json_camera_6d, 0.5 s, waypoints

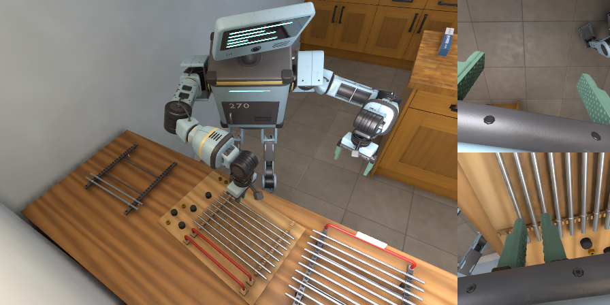R 43 170 970, -3 63 77, -64 58 -50, 18. L 475 44 994, 7 69 72, -69 -48 54, 110. Base. Camera 1754, -8 -70 -71
{"right": {"position": [0.043, 0.170, 0.970], "rotation": [0.766, 0.511, -0.390, -0.642, 0.582, -0.499], "gripper": 0.018}, "left": {"position": [0.475, 0.044, 0.994], "rotation": [-0.716, 0.538, -0.445, -0.694, -0.480, 0.537], "gripper": 0.110}, "base": [0.000, 0.000, 0.000]}

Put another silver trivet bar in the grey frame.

{"right": {"position": [0.065, 0.172, 0.966], "rotation": [0.763, 0.513, -0.392, -0.645, 0.576, -0.502], "gripper": 0.018}, "left": {"position": [0.475, 0.043, 0.994], "rotation": [-0.716, 0.537, -0.447, -0.694, -0.480, 0.536], "gripper": 0.110}, "base": [0.000, 0.000, 0.000]}
